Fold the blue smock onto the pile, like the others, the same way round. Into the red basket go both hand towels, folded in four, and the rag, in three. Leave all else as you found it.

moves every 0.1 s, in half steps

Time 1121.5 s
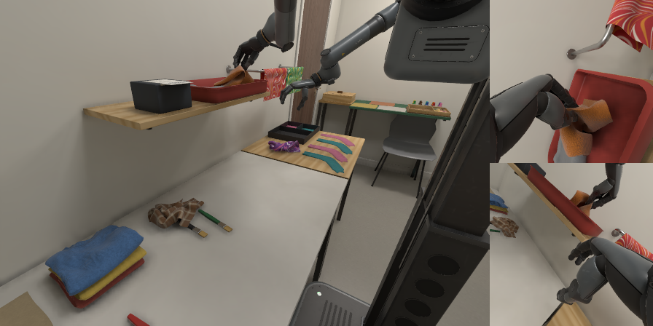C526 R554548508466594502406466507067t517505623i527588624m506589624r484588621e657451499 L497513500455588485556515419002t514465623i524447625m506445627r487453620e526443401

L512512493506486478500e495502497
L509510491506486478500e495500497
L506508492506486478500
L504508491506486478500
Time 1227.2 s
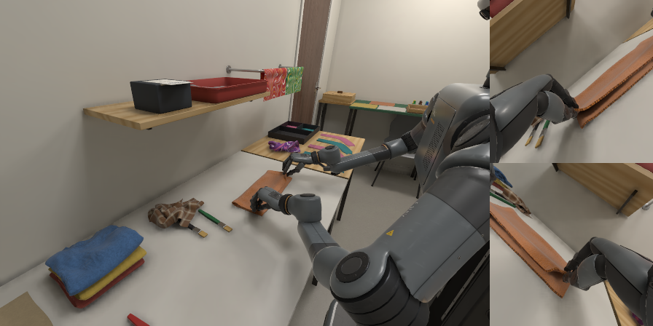C526 R552625481448585511417447517000t519537624i524555626m506552625r487548621e684579466 L516625412462585537561553441000t515458624i524446626m506449625r487452621e545572294

R509500495 L506500496
R509500495 L509500495
R509500495 L510500494
L506500496
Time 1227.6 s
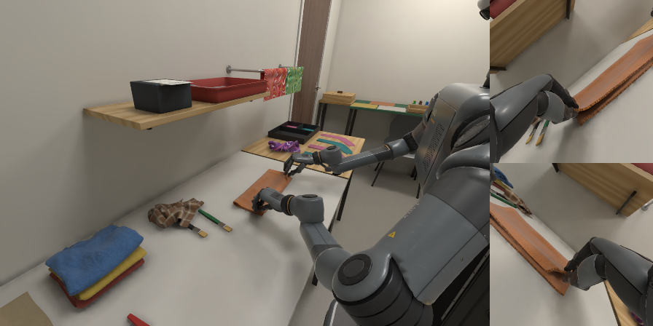C526 R554625480448585511417447517000t519537624i524555626m506552625r487548621e686579465 L518625411461585537561553441000t515458624i524446626m506449625r487452621e545573293

L503500499
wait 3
Rt503537480i498473487m500490494r500503500 Lt507464480i498523489m500510495r500497501
Rt500514494i500496498m500505499r499512501 Lt504488493i500502498m500494499r499491501
Rt498486499i502516499m500522500r497531502 Lt502520501i502481500m500477501r498474501
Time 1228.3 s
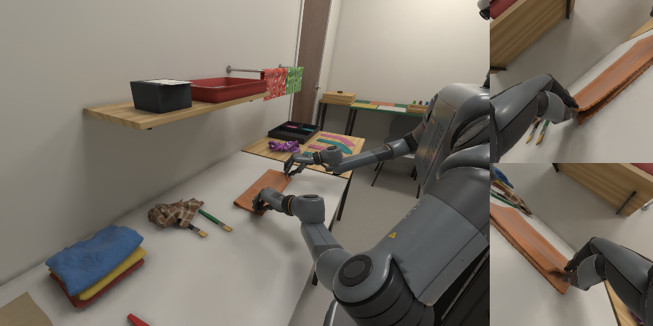C526 R554625480448585511417447517001t519537624i524556626m506554625r487552621e686579465 L518625411462585537561553441000t515458623i524446626m506447625r487449621e545573293

Rt498475500i502524499m500527500r497530500 Lt502531500i502475499m500473500r497471500
Rt498471500i502525498m500523499 Lt502535500i502475498m500479499r498479499
Rt499482500i501515498m500511499 Lt500518499i501486499m500489499r499489499
Rt500494500i500505499r500502499 Lt500505500i500495500
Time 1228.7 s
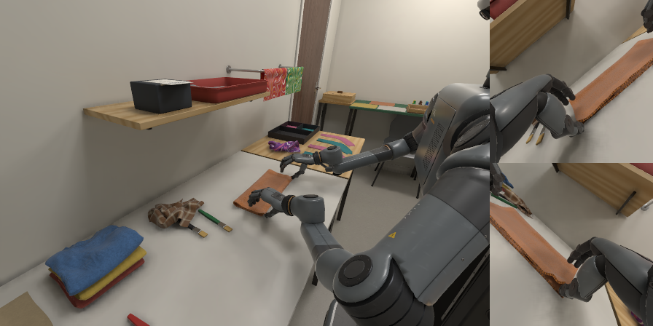C526 R554625480448585511417447517052t517512623i527581624m506581624r484581622e686579465 L518625411461585537561553441052t517489623i527419624m506420624r485421621e545573293

hold
Ri500499500m500499500 Li500501500r500499500
Rt500501500i500499500
hold
R500498500 L500498500
R500496500
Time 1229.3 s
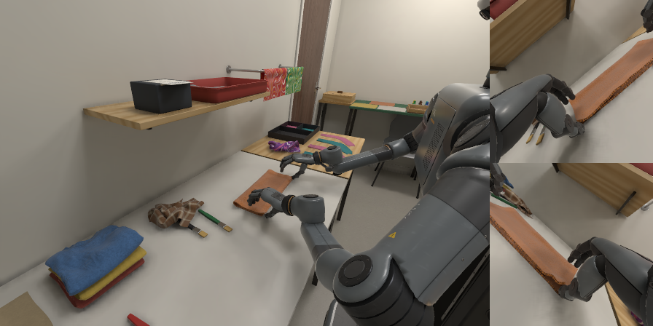C526 R554625480448585511417447517052t517513624i527581624m506581624r484581621e686579465 L518625411461585537561553441052t517488624i527419625m506419624r484419621e545573293

R500496500e500492509 L500496500
R500496500 L500494500
R500494500 L500494500e493492501
R501494498 L500494500
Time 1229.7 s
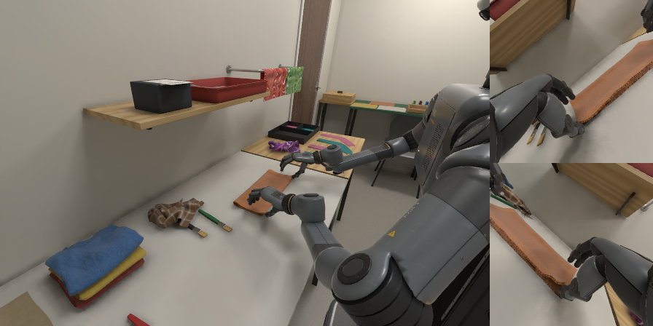C526 R554624480448585511417447517052t517513624i527581624m506581624r484581621e686577466 L518624411461585537561553441052t517488624i527419625m506419624r484419621e545572293

R501494498 L501494498
R503492499 L502492496
R504490497 L504492497
R504490497 L505490498
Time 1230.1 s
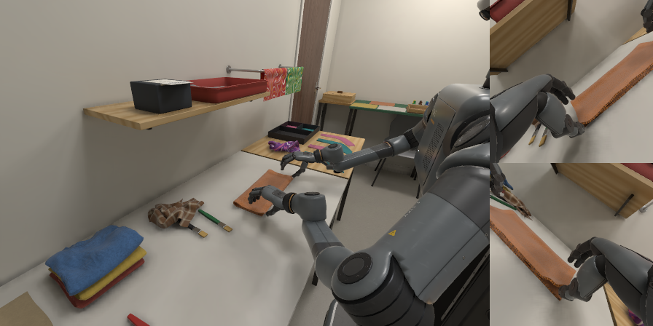C526 R555622480448585511417447517052t517513624i527581624m506581624r484581621e687576467 L519622411462585537561553441052t517488624i527419625m506419624r484419621e544571292

R504486496 L505486498
R506482496 L506482496
R509480495 L507478495
R507476495 L507476495
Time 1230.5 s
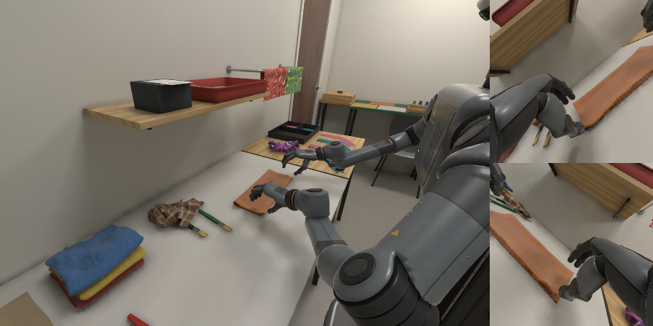C526 R556618479448585511417447517052t517513624i527581624m506581624r484581621e688572469 L520618410461585537561553441052t517488624i527419625m506419624r484419621e544570291

R506470496 L506470496
R504468497 L505468498
R504466497 L504466497
R504468497 L504468497e491480496
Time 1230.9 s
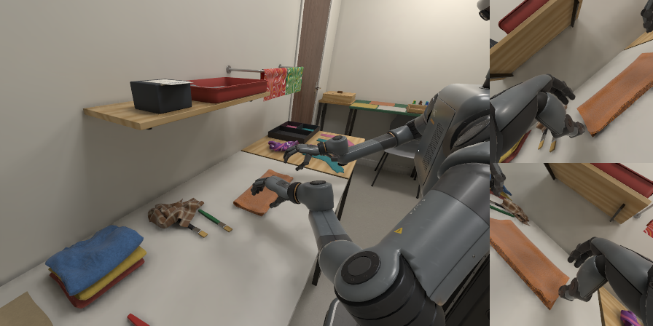C526 R557611478448585511417447517052t517513624i527581624m506581624r484581621e689566472 L521611409462585537561553441052t517488624i527419625m506419624r484419621e543567289

R503470499 L503470499
R501478498 L500478500
hold
R500498500
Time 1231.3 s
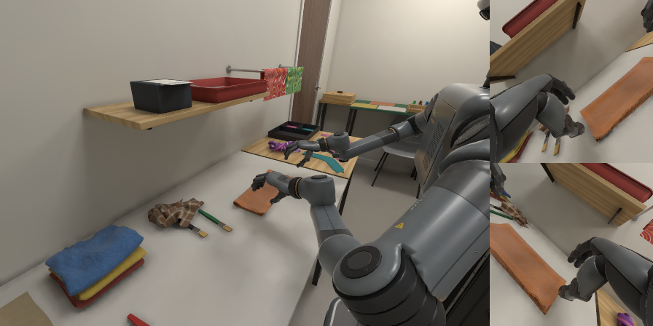C526 R557608478448585511417447517052t517513624i527581624m506581624r484581621e690562474 L521608409461585537561553441052t517488624i527419625m506419624r484419621e542564289

hold
hold
R499500502499494497500t500502500i500499500r500498500 L498498499498506499500t500498499i500501500r500502500
R497500505500488496500t500509499i500495500m500498500 L496498500496512498500t500490499i500506500m500503500
R496500509502482492500t500503500i500498500m500499500 L490500502495520497500t500498500i500502500m500501500
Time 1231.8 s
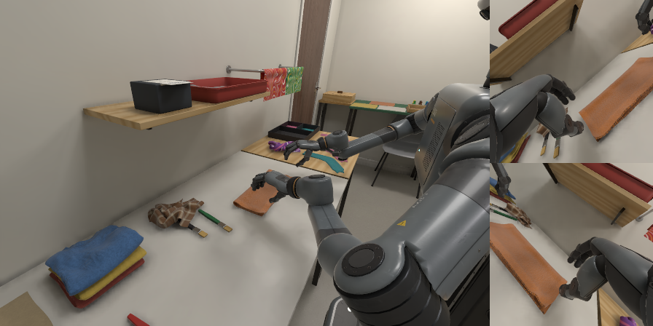C526 R557608478449586508415449512046t517517623i526578624m506580624r484580621e689560476 L521608409464586538558552437045t517483623i526422625m506420624r485421621e542563288

R496500509501478489500t500509499i500494500m500496500 L490500502493526496500t500490499i499507500m500504500
R495500511501474489500t500496500i500501500m500499500 L487498503491528496500t500503500i500498500m500501500
R495500511501474489500 L487500503491528496500
R495500511501476489500 L489500504491528496500m500499500
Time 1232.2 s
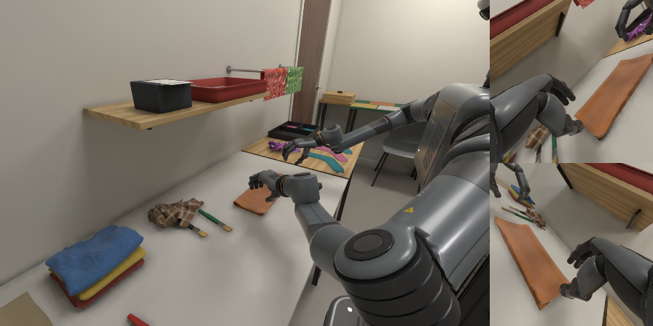C526 R556608480455590500411456495046t517516623i526578624m506578624r485579621e684551481 L519608410475589538544546423045t517484623i526422625m506422624r485421621e539555286

R493500510501476489500 L489500504491528496500
R494500508501474489500 L489500504491528496500
R494500508499474488500 L488500505491528496500
R494500508499474488500 L488500505491528496500
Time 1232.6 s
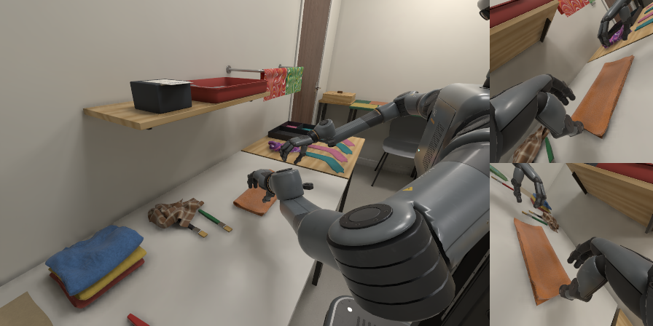C526 R555608482463593493410463478048t517514623i526579624m506579624r485579621e677543485 L517608411485592536528539412047t517485623i526421625m506421624r485421621e536547287

R492500507501474489500e466492510 L488500507492528494500
R492502507501476489500e464496509 L488500507492528494500
R493504505501476489500e462498508 L488500507493528496500
R491502505504474491500 L488500507492528498500
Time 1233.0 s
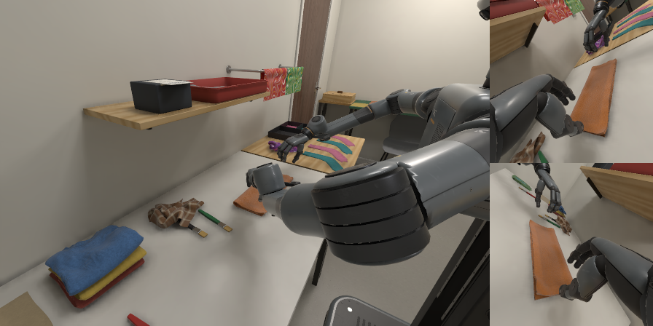C526 R553609483472595488413470461048t517514623i526579624m506579624r485579621e669541488 L514608412496594533510533406047t517485623i526421625m506421624r485421621e531537293

R489504504506474492500 L488502507490528497500
R487506505505474494500 L488502512489528499500
R487510505504474493500 L487506513490528502500
R487512503504474493500 L488510516490528502500
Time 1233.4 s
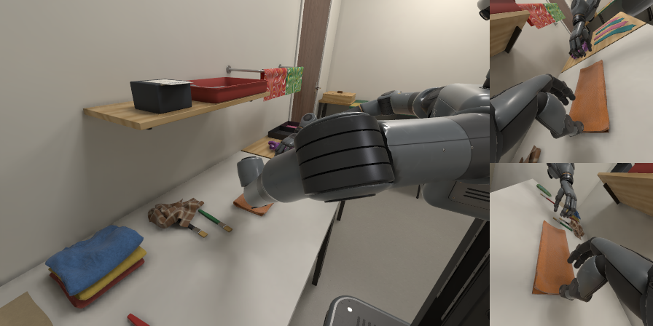C526 R551610484480597487421476443048t517514623i526579624m506579624r485579621e660543488 L512610415502597526489526404047t517485623i526421625m506421624r485421621e527527304

R487512503505474494500 L487512518490528502500e487488558
R488514501505474494500 L488514519490528502500
R488518501506474492500 L489518517490528502500
R491520500506474492500 L493522514490528502500
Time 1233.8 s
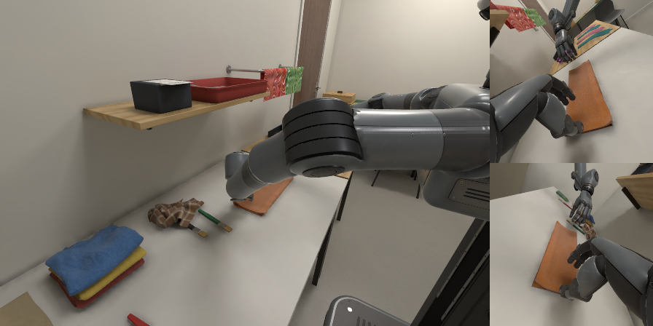C526 R549614484487598488433483428048t517514623i526579624m506579624r485579621e650545488 L509613418505598518469519407047t517485623i526421625m506421624r485421621e525526317

R494524499505474494500 L494526513490526502500
R496534500505476494500 L496534507490526502500
R498540499505478494500 L498542504492524503500
R498538499504484496500 L501542503494518504500
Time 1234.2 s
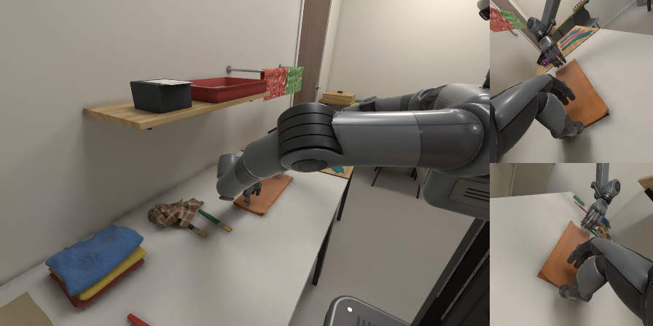C526 R548621484494599490446488417048t517514623i526579624m506579624r485579621e640549486 L509621419506599510452512413047t517485623i526421625m506421624r485421621e524530328

R500530500504488497500 L502534501496510503500
R500516500 L501518498
R501504498 L501504498499502502500
hold
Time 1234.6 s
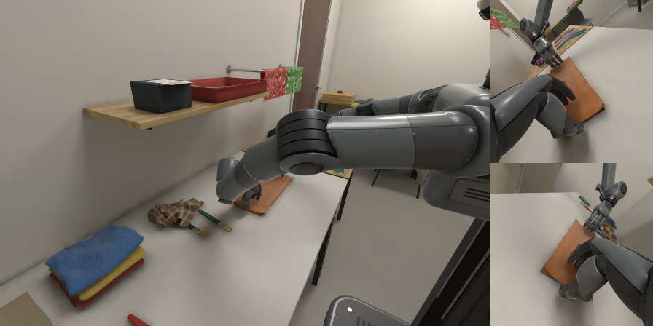C526 R548624484495599491449490415048t517514623i526579624m506579624r485579621e637551484 L509625419505599509449510415047t517485623i526421625m506421624r485421621e525533331

L502498501500500500500
R500502500 L502502501
R500510500 L500510500
R500518500 L500518500
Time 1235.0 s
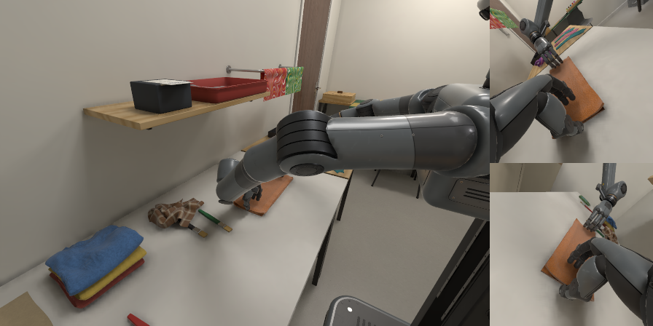C526 R548626484495599491449490415048t517514623i526579624m506579624r485579621e637551484 L509626419505599509449510415047t517485623i526421625m506421624r485421621e525533331

R500522500 L500522500
R501522498 L500522500
L500514500
R500504500
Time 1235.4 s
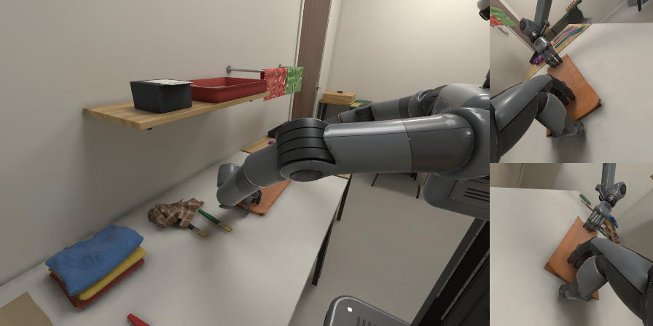C526 R548629484495599491449490415048t517514623i526579624m506579624r485579621e636553483 L509630419505599509449510415047t517485623i526421625m506421624r485421621e525536332

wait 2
R500504500t500500501i500500501m500501501
L500504500
R500506500t499500501 L500506500
Rt499500500 L500508500
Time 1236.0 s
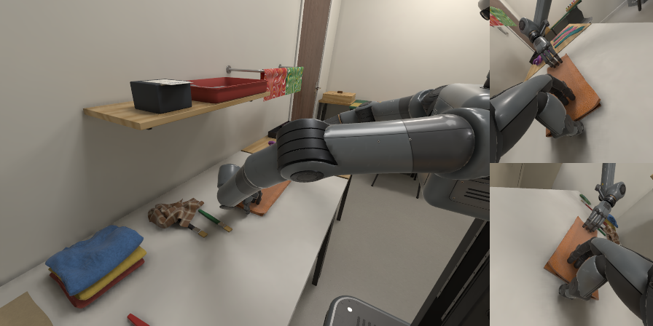C526 R548629484495599491449490415048t517515624i526579625m506579625r485579621e635553483 L509630419505599509449510415047t517485623i526421625m506421624r485421621e525537332

L499508502
Rm500501500 Lt499501500
hold
L500508500
hold
Ri500500499 Lm500499501
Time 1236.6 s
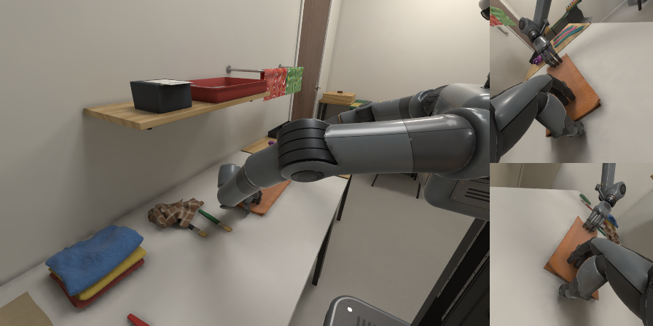C526 R548629484495599491449490415048t517515624i526579625m506579625r485579621e635554483 L509630419505599509449510415048t517485623i526421625m506421625r485421621e525537332

Lt499501501
Rt499506500i499494500m500494500r501494500 Lt500495500i499506500m500505500r501506500
R499506497t500511500i499489500m500489500r501489500 L501508503t500489500i499511500m500511500r501511500
R498506495501500498500t500511499i500495500m500497499r500495500 L502508505498500499500t500490499i500505499m500503499r500505500
R498506495503500499500t502525494i499487497m500492498r500495500 L502506505497500501500t502475494i499513497m500507498r500504500
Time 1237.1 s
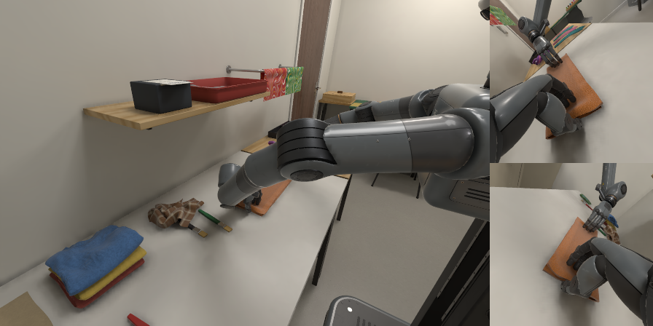C526 R548629483495600492449490415032t517525623i526572625m506574624r485572621e635553483 L509630420505600508449510415033t517477623i526427624m506427624r485429621e525537333

R497506496503500499500t504537486i498478494m500487496r500495500 L502506505t504463487i498521494m500512496r500503500
R496506494503500499500t504535484i498477493m500486496 L504506506t504465485i498523494m500513497
R497506496504500497500t503520490m500488497r500495500 L503506504497500501500t503478490i499518494m500512497r500505500
R498506499t502509496i499486496m500494499r500494500 L499506502t501488495i499515496m500509498r501506500
